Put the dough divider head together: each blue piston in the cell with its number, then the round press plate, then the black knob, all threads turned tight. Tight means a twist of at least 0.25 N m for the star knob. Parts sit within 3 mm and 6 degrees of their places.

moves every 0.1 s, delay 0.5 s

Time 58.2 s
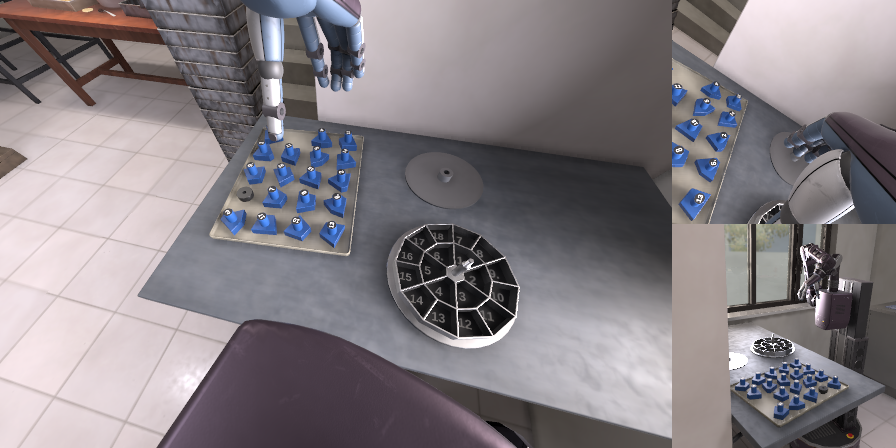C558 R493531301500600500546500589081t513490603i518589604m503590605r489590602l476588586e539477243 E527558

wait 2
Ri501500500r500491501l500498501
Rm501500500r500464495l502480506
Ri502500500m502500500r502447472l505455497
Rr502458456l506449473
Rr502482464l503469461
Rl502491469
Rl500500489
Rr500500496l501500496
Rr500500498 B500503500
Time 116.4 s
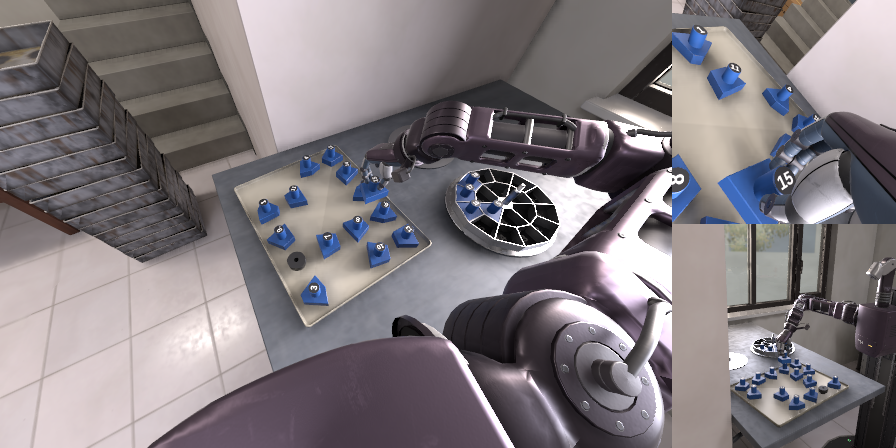C558 R530595334500600500443500582019t512524605i520555605m505555605r492535550l482534545e605549282 E480557

R557500488499536499500e505492465
R557501488499535499500e504483467
R560501487500533499500
R555506488500525499500e499475470
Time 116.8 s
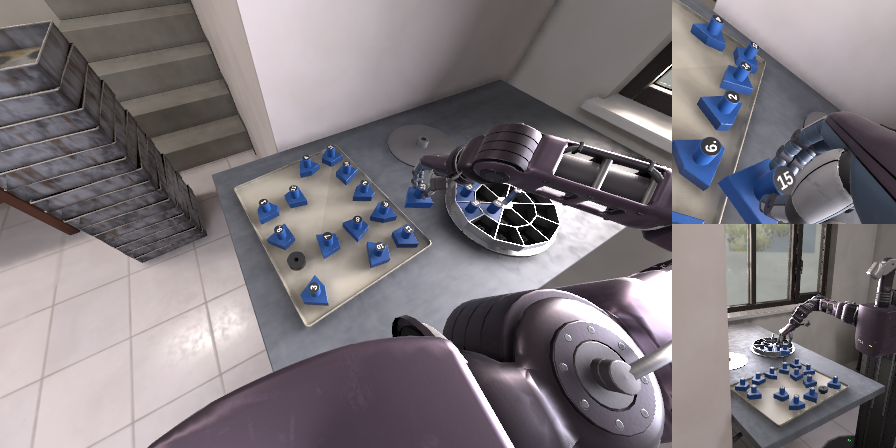C558 R559595328499600501494499600019t512524605i520555605m505555605r492535550l482534545e613553261 E480557

R543516490500514499500e498478479
R526520495500505499500e498489490
R511517498500502499500
R502511499
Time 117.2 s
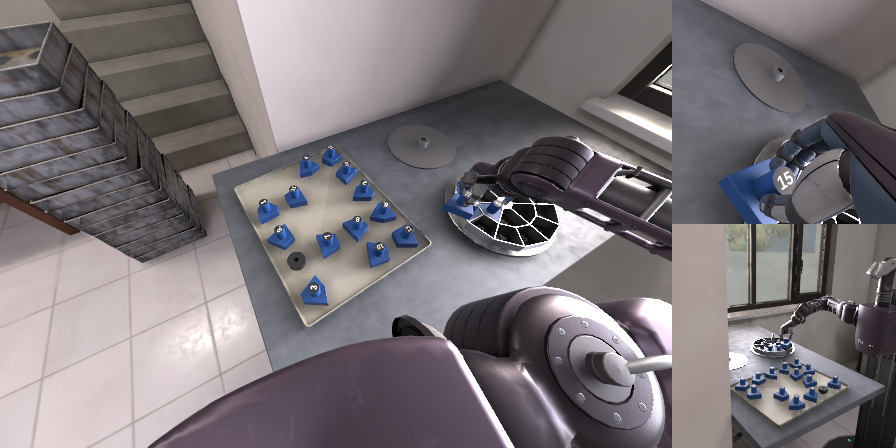C558 R579596323499600500535501594019t512524605i520555605m505555605r492535550l482534545e614550246 E480557

R498505500t501507498i499497499
hold
hold
hold
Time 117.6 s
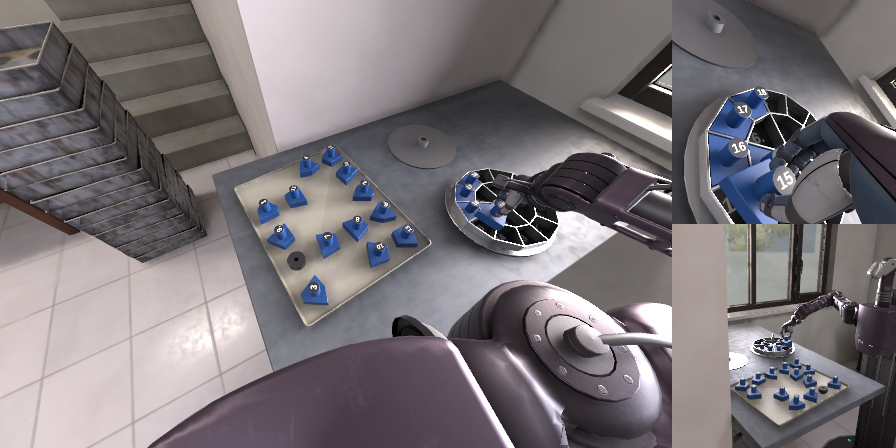C558 R595602320499600500552500586019t512524605i520555605m505555605r492535550l482534545e614545241 E480557

hold
hold
hold
R498500502
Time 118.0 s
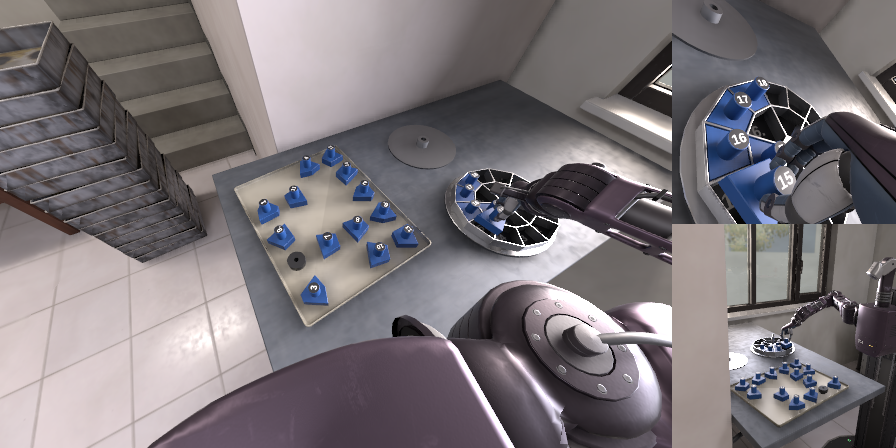C558 R595604320500600500552500585018t513524605i520556605m505555605r492535550l482534545e614545241 E480557

hold
hold
R499499500
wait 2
R499502500500499500500
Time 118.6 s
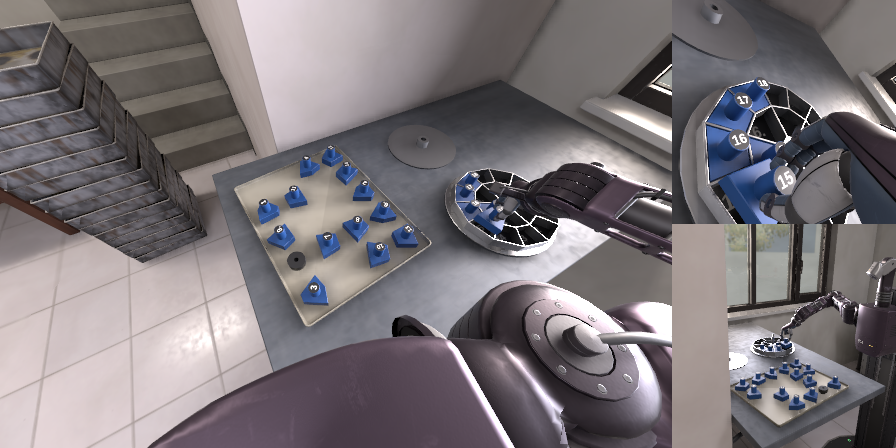C558 R595604320500600500552500585018t513524605i520556605m505555605r492535550l482534545e614545242 E480557

R499504499500498500500
R499506499
R499508500
R499510501
R499513500
R499513500
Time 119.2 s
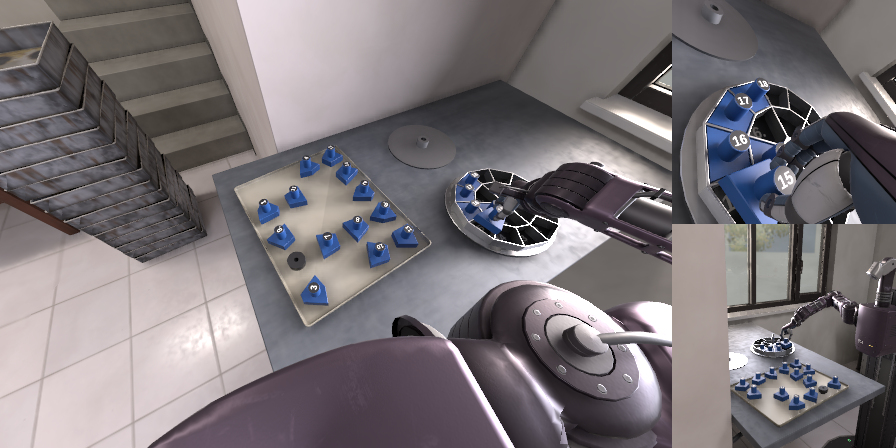C558 R595605320500600500551500586018t513524605i520556605m505555605r492535550l482534545e614545241 E480557

R499512500
R499508500
R499504500
hold
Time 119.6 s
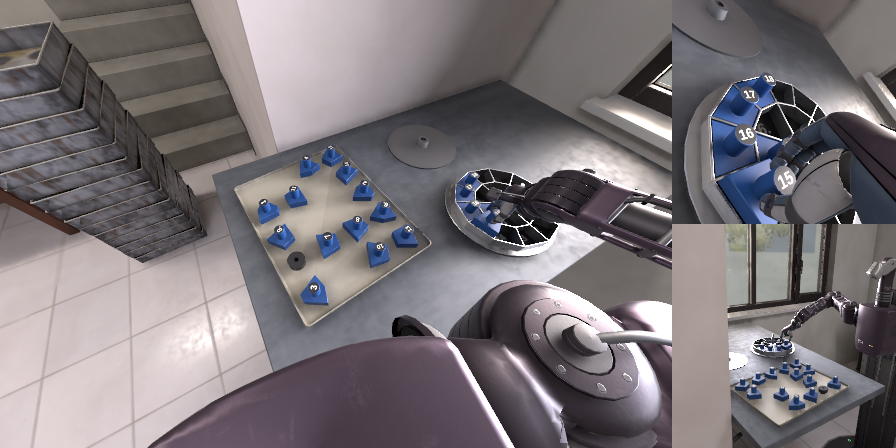C558 R595609320500600500551500586018t513524605i520556605m505555605r492535550l482534545e614545242 E480557

hold
R499500500
hold
hold
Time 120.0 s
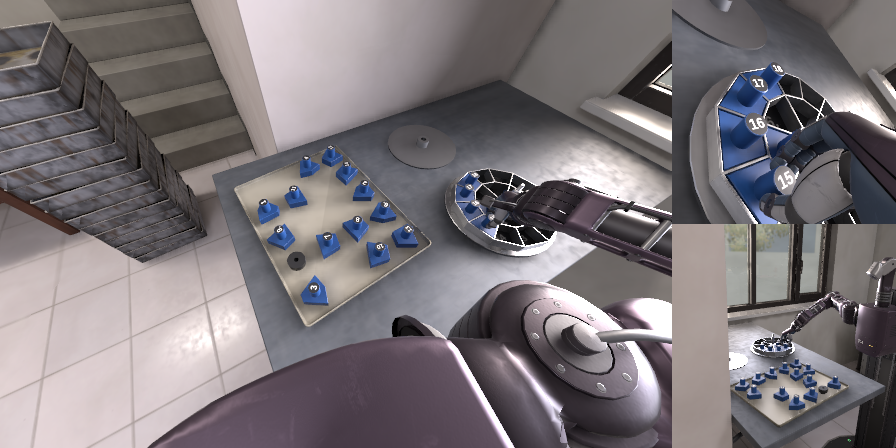C558 R595613320500600500551500586018t513524605i520556605m505555605r492535550l482534545e614546244 E480557

hold
Rt500505499m500498500
Rt500502500i500499500m500499500
Rt500499500i500501500m500501500
Rt500497500i500503500m500503500
Rt500495500i500505500m500505500
hold
Rt500497500i500501500r500500502l500500501
Rr500499504l501498502
Rl501498503
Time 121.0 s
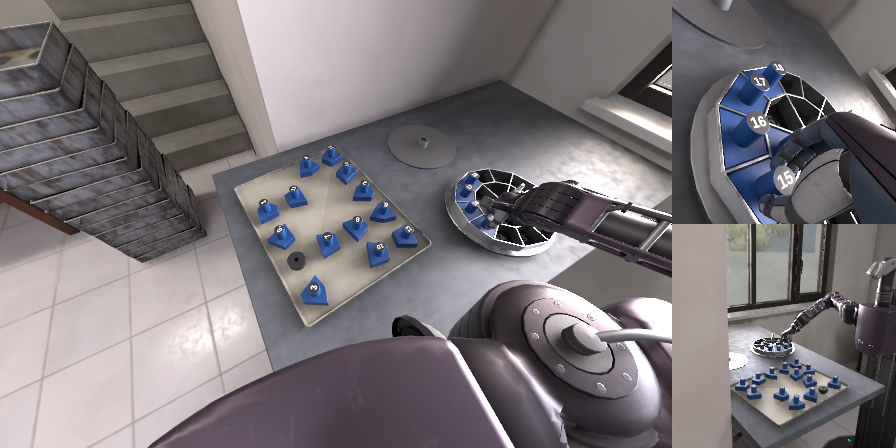C558 R595613320500600500551500586023t513522605i520558605m506558606r492535550l482534545e614546244 E480557

hold
R499497500r500500502
R498488500i500501500l500500501
R494477501l500500501
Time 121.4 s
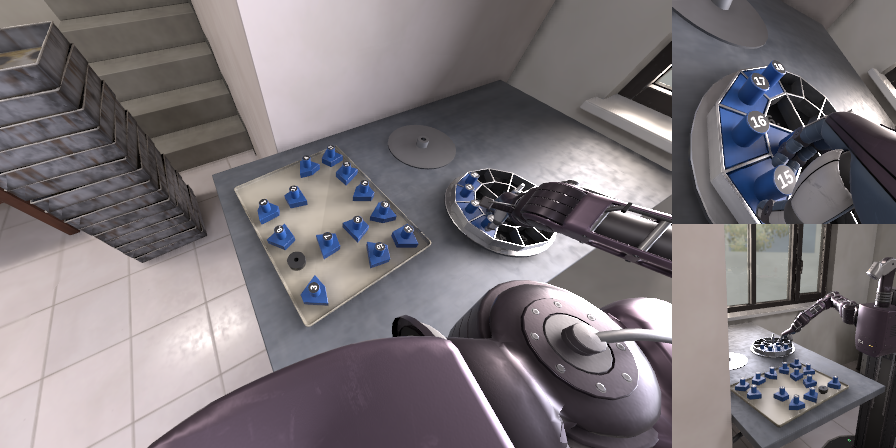C558 R595613320500600500551500586029t513519605i520560605m506561606r492534552l482533546e614546244 E480557

R477472505499497500500l500500501e500502507
R458475510499494500500
R444485516500488500500
R437494521500482500500l500501501
